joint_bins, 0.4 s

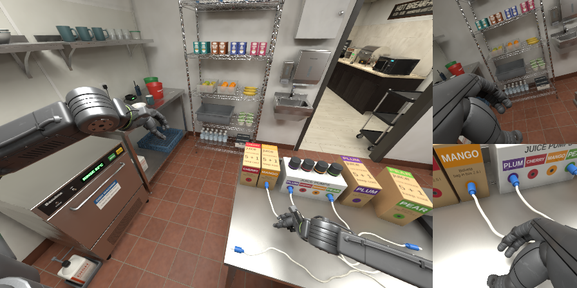R joints 64 58 -100 120 29 -51 136, 455 -147 93, 6 63 -77, 77 -53 -37, 33, tips 13 17 104, 20 62 105, 5 62 105, -8 34 55, -18 33 50. L joints 89 83 -66 131 67 -69 76, 481 287 429, 31 -31 -90, -92 -33 -21, 32, tips 13 -17 104, 20 -62 105, 5 -62 105, -8 -34 55, -18 -33 50. Torso joints 848. Base. Camera 137 22 682, 77 20 -60, 25 -97 0

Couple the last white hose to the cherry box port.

118 121 117 149 83 112 110 103 128 128 128 128 128 128 128 128 128 128 128 128 128 128 128 128 128 128 128 128 128 128 102 128 128 128 128 128 128 128 128 128 128 128 128 128 128 128 128 128 128 128
